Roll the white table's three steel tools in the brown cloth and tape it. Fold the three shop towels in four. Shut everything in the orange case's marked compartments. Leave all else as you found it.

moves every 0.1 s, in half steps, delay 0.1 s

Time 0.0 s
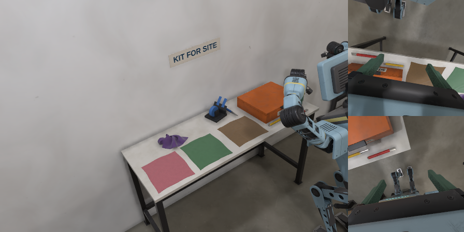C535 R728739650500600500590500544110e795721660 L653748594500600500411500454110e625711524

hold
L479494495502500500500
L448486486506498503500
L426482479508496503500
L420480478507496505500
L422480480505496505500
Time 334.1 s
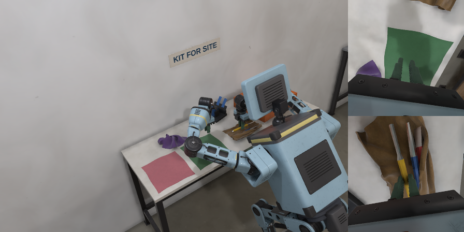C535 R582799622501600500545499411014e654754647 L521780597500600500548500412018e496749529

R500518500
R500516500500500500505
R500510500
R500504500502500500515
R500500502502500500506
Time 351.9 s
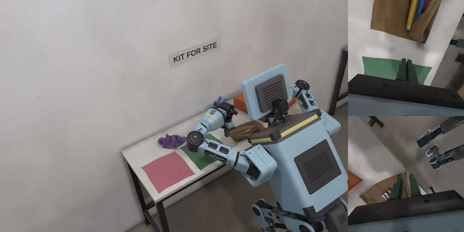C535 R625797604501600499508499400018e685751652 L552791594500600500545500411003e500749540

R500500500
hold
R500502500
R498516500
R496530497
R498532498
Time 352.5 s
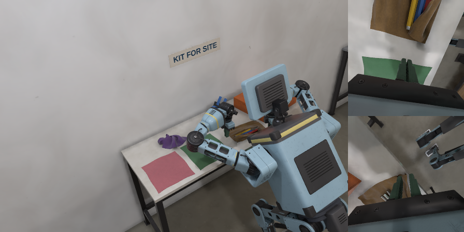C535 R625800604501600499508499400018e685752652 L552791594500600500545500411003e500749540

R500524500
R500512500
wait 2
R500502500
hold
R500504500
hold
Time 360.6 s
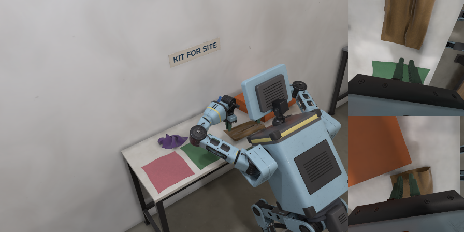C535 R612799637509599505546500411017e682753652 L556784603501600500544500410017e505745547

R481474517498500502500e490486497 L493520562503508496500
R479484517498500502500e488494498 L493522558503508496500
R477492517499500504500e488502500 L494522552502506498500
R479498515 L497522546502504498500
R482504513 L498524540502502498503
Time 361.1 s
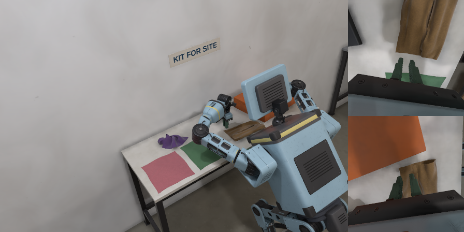C535 R607794642507600504546500411019e678750651 L554791619504600502538500408017e510749556

R484508512 L497528534
R488508510 L498524528
R493506507 L499516518
R495504503 L498508510
L499504504
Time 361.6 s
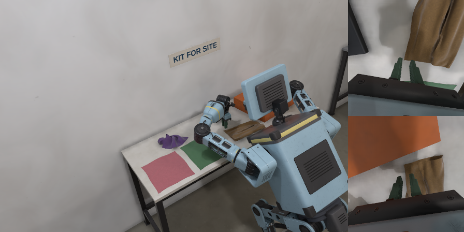C535 R604795644507600504546500411019e676751651 L553796626504600502538500407020e512752560

hold
hold
hold
L502520500
L504538503
L504540503
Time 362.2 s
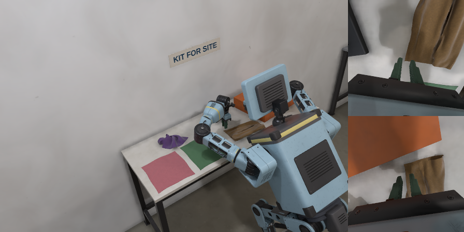C535 R604795644507600504546500411019e676751651 L553799626504600502538501407020e511755560

L502528500
L500516498
hold
L500500502
hold
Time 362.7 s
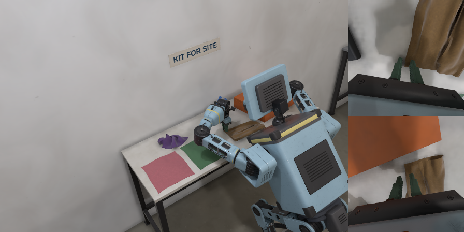C535 R604795644507600504546500411019e676751651 L553804626504600502538501407020e511757560

hold
L500502500
L500504500
L500506500
L500506500
L500508500
L500506500
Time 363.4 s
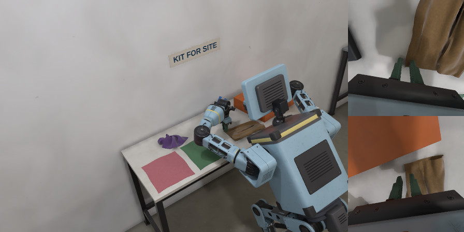C535 R604795644507600504546500411019e676751651 L553804626504600502538501407020e511757561

hold
L500506500500502500497
L500506498
L503506496500500500494
hold
L501506496500500500494
L501506494500500500494
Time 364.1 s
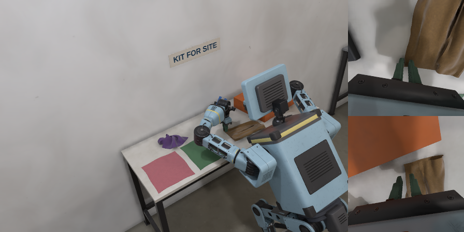C535 R604795644507600504546500411019e676751651 L554804625504600502537501407004e511757560

L501506492500500500495
L503504492
L503506494
hold
hold
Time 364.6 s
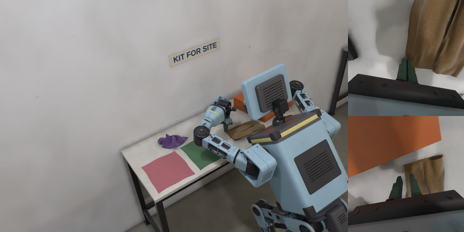C535 R604795644507600504546500411019e676751651 L555804624504600502537501407001e510757560

hold
L498490498
L496474497
L497464495500498498500
L499462492
L502462488
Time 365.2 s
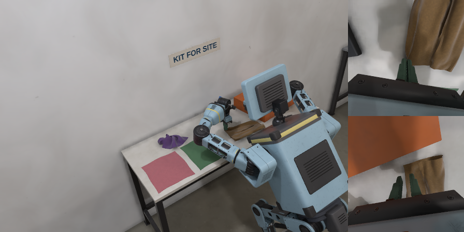C535 R604795644507600504546500411019e676751651 L554799623505600502538500407001e510755559

L505464483
L505468481
L505470483
L504480486
L501488492
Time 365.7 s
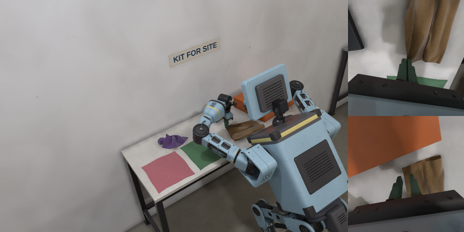C535 R604795644507600504546500411019e676751651 L555790619505600503538501407001e510751557

hold
L500498500
hold
hold
R497520510500500498497
R496538516501500496500
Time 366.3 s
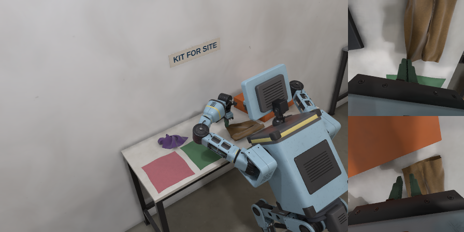C535 R604796644507600504546500411019e676751651 L555789618505600502538500407001e510750556

R498538512
R499526504
R500512500
hold
hold
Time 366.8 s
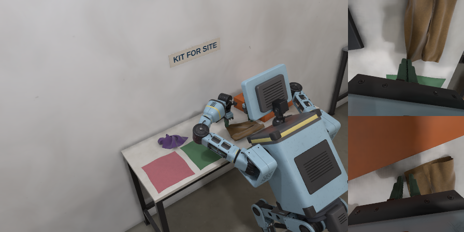C535 R603803646508600504546500411016e675754652 L555789618505600502538500407001e510750556

hold
R500502500
R500504500
hold
R500504500
hold
R502504500500500500497
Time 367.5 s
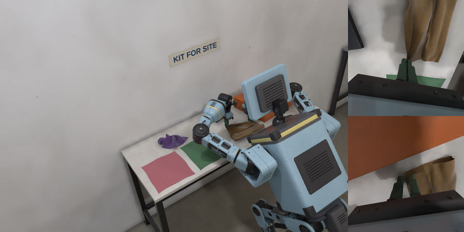C535 R603804646508600504546500411016e675755652 L555789618505600502538500407001e510750556

R502504500
R502504498500500500485
R503504494
R503504494
R503504494
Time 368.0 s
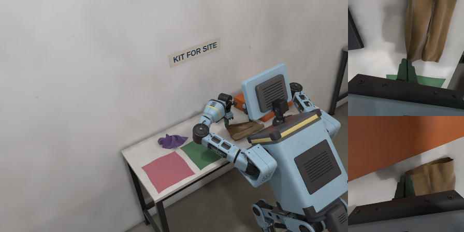C535 R604804646508600504546500411002e675755652 L555789618505600502538500407001e510750556

R503502494
hold
hold
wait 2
R502484500 L500504502
R502466500 L499508504
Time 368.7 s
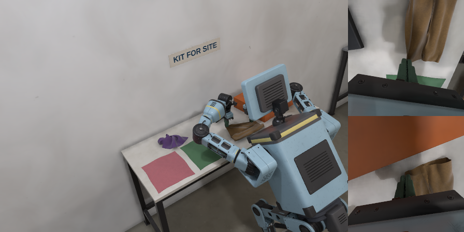C535 R604804645508600504546500411002e676755652 L555789618505600502538500407001e510750556

R502458500 L501512504
R502466498 L501512504
R504476499 L501510504
R504482501 L499508504
R502486500 L500506502
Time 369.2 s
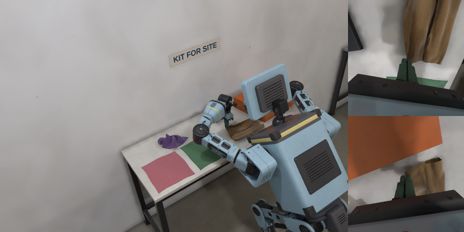C535 R605795645508600504546500411002e676751651 L556791619505600502538500407001e510751557

R500492500 L500504502
R500496500
hold
hold
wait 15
R511488483 L506488485
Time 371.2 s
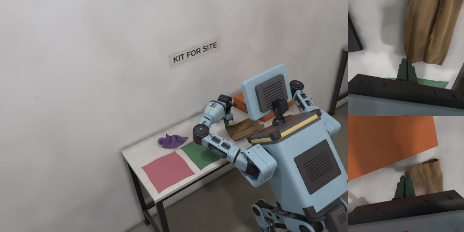C535 R605793645508600504546500411002e676750651 L555792620505600502538500407001e510752557

R519476467 L510476471
R520474461 L513472468
R517482466 L510478471e496478485
R514488472 L510484477e500480490
R512492477 L509488481e499490494
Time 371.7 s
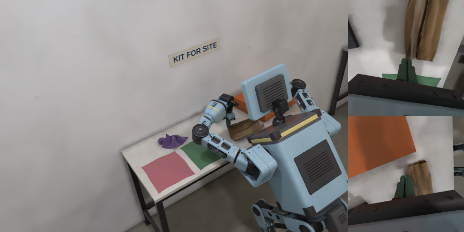C535 R609789638508600504546500411002e679748651 L558787614505600502538500407001e509748554

R509496483 L506492487e499496496
R505496491 L503494492e500496498
Le500500500
hold
hold
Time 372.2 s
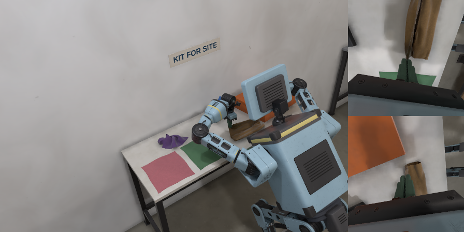C535 R611787634508600504546500411002e680747651 L560785611505600502538500407001e508747553

hold
hold
hold
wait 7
R492506513513498506500 L497506510
R486512524526498512500 L493512517
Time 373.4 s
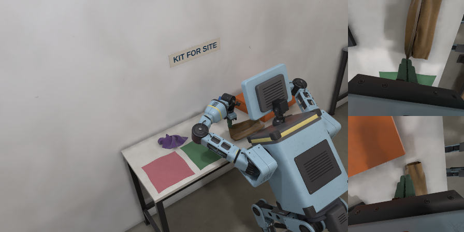C535 R611788634508600505546501411002e680747650 L559786611505600502538500407001e508747553

R485516530530500515500 L493514521
R487518530528500514500 L493514521
R488520526526500514500e508500499 L493514521
R488522524526500512500e506498499 L493514519
R491526521524500512500 L496514516
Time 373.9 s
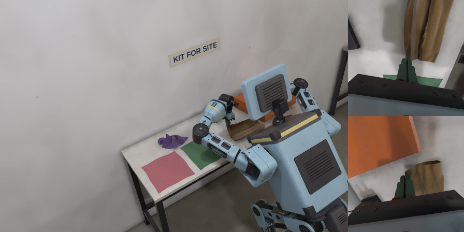C535 R607793642494594533544532416002e682747651 L557790617505600502538500407001e509750556

R494528515519500511500 L496512512
R497530508513500508500 L497512510
R500526500508500503500 L497512508
R503522492504500501500 L497514506
R506518489 L499514506
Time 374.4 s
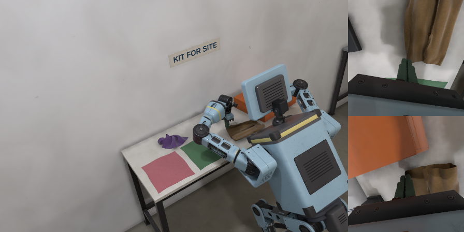C535 R606800644489590543542543420002e683750651 L556793619505600502538500407001e510751557

R506514489 L499512506
R506508489 L499508504
R505504493 L497506504
R503502496
R500502498 L500502502
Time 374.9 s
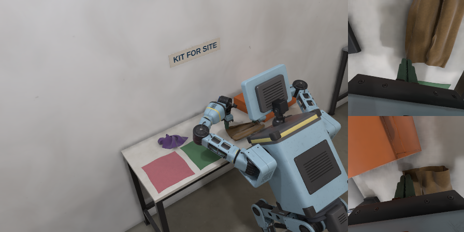C535 R608802642489590543542544420002e683751652 L556795620505600502538500407001e510753558

hold
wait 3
R500500500500500500514
R500500500500500500508
hold
hold
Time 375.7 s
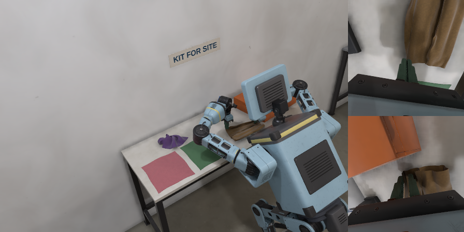C535 R608802641489590543542543420009e683751652 L556795620505600502538500407001e510753558

hold
hold
R502502500500500500509
hold
hold
R500506500
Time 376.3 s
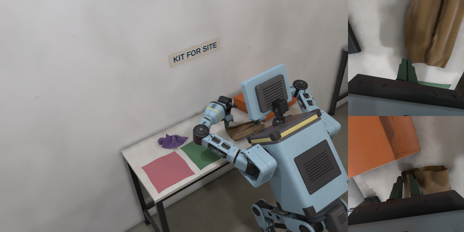C535 R608802641488589543542544420018e683751652 L556795620505600502538500407001e510753558

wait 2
R500496498489500494500
R501488496479500489500
R500480498476500488500
R498478498476500488500
R496482501474500488500
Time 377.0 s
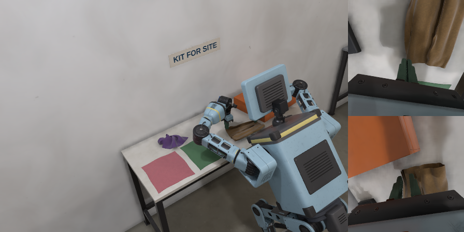C535 R608798641496596528544526414018e682750651 L556795620505600502538500407001e510753558

R493486507472500486500
R493490509474500486500
R493492509477500488500e484500500
R495496507485500494500e490496498
R497498504490500497500e494498499
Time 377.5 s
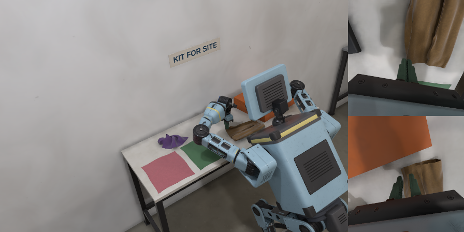C535 R606796643507600506546502411018e677750651 L556795620505600502538500407001e510753558

hold
R500498502
hold
hold
R496514514
R490528525
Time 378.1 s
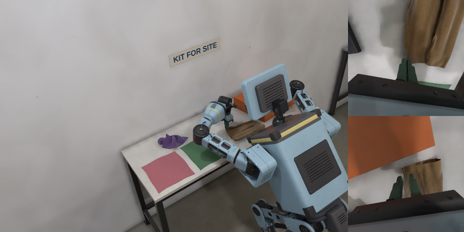C535 R606795643508600505546501411018e677750651 L556795620505600502538500407001e510753558

R493530519
R499522504
R503516494500500500500
R505514491
R506512489
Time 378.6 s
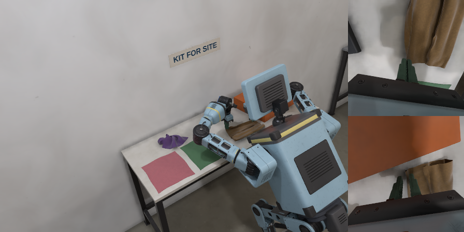C535 R605802645508600504546500411018e677754652 L556795620505600502538500407001e510753558

R505508491
R503504494
R500502498
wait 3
R500502500
R500504500
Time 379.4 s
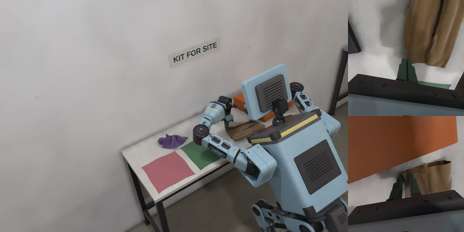C535 R606803644508600504546500411018e677755652 L556795620505600502538500407001e510753558

R500504500
R500504500
R500506500
R500506500500500500495
R502504498
R503504496500500500493
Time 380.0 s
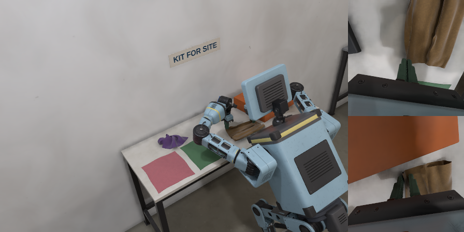C535 R606804644508600504546500411013e678755652 L556795620505600502538500407001e510753558

R503504494500500498494
R503504494500500498495
R503504492
R505504495500500500500
hold
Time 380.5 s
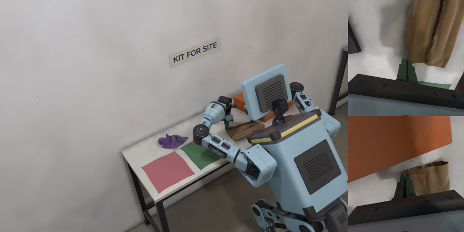C535 R606804643508600504546500411003e678755652 L556795620505600502538500407001e510753558

hold
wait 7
R503488496 L501490494
R505470493 L502480488
R508460489 L505474483
R508460487 L507474479
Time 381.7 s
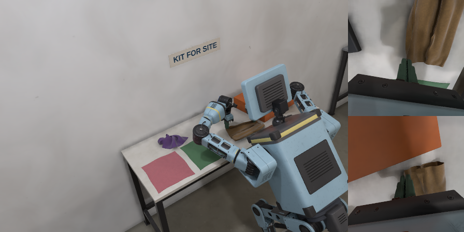C535 R607801642508600504546500411002e678753652 L556793619505600502538500407001e510752557

R511462483 L508474475
R514464478 L510476471
R516466472498500500500 L513478466498500500500
R519472470494500497500 L516480460494500499500
R517480468491500495500 L517488458490500497500e496486487
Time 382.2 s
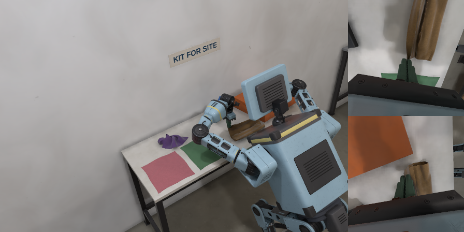C535 R610791636508600504546500411002e680749651 L559787612505600502538500407001e508748554

R517488468489500494500 L519494458489500494500e497492491
R517492468487500494500 L516498460487500494500
R516496474487500492500 L516500464485500494500
R511498481489500494500e502494498 L510502473489500494500
R508500489e502494498 L507502483492500497500
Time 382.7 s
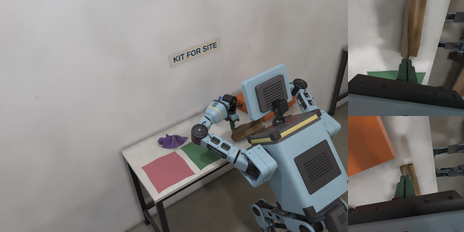C535 R615787628513599494546489412002e681748651 L564785601510599492538489408001e507747552

R505500495498500498500
hold
hold
hold
R500494500 L498496500
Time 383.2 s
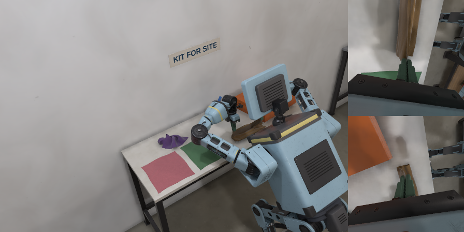C535 R616787626515598491546485412002e681747651 L565785599512599489537485409001e507747552

R500488500 L498492502
R500486502500500500500 L498490502
R500488502 L500490502
R500488502 L500490502
R500486502 L500490500
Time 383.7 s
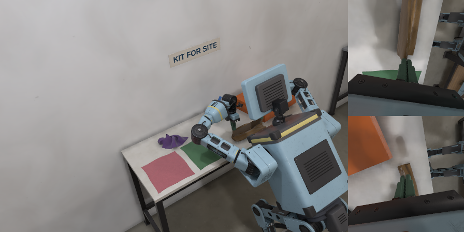C535 R616785626515599491546485412002e681746650 L565783600512599489538485409001e508747552

R500486502 L500492500
R500486500 L500492502
hold
R500496500 L498498500
hold
